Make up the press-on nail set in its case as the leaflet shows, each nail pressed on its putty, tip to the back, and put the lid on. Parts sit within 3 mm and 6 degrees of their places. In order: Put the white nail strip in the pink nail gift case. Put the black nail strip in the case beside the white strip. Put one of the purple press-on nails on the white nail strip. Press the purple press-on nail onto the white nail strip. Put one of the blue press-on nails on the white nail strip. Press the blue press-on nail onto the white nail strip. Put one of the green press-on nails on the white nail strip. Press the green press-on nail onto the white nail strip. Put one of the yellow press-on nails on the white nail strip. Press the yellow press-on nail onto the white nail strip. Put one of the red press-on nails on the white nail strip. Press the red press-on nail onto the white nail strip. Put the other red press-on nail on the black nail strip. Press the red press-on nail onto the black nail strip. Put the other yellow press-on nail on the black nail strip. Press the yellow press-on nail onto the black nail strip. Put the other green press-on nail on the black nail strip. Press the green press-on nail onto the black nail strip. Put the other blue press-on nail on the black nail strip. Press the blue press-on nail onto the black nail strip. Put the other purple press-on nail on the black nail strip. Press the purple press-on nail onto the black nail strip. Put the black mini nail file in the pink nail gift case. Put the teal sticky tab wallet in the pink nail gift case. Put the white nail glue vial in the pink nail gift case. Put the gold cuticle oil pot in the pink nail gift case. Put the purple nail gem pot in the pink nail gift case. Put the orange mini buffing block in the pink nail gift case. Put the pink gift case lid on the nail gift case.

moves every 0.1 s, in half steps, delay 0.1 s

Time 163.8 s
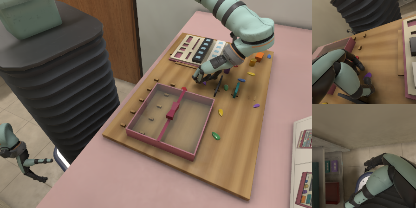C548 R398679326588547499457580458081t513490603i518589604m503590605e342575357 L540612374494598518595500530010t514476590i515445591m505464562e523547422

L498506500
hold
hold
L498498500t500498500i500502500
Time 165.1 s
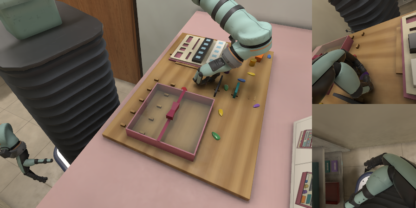C548 R398679326588547499457580458081t513490603i518589604m503590605e342575357 L540614374494598518596500529000t515471590i516454591m505464562e523548422

Lt500496499i500503499
Li500503499m500500497
hold
Li500501500m500500497
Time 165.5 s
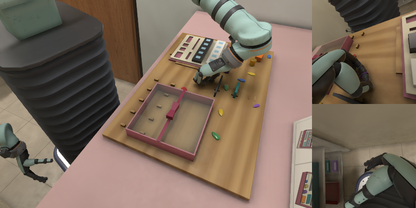C548 R398679326588547499457580458081t513490603i518589604m503590605e342575357 L540614374494598518596500529000t515469590i516456591m506463558e523548422

Lt500499500
hold
hold
Lt500498499i500502499m500500501
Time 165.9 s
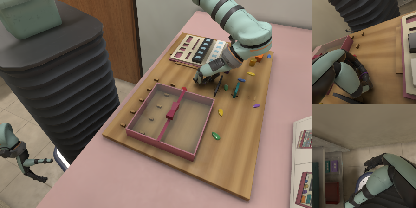C548 R398679326588547499457580458081t513490603i518589604m503590605e342575357 L540614374494598518596500529000t515469590i516455591m506463556e523548422

hold
hold
L498498500498500500500
L500496500499500502500
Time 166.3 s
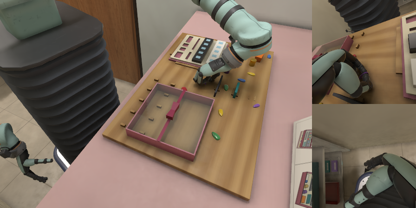C548 R398679326588547499457580458081t513490603i518589604m503590605e342575357 L540614374494598518596501529000t515469590i516456591m506464557e523548422

L500494500499500504500
L498494500497498505500
L498494500497496505500
L498496500499494506500
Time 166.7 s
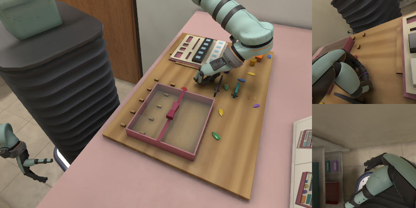C548 R398679326588547499457580458081t513490603i518589604m503590605e342575357 L540613374489598516595505531000t514469590i516456591m506464557e522548421

L498496500499492506500
L498496500497492505500
L496496501497492505500
L496496501497490505500
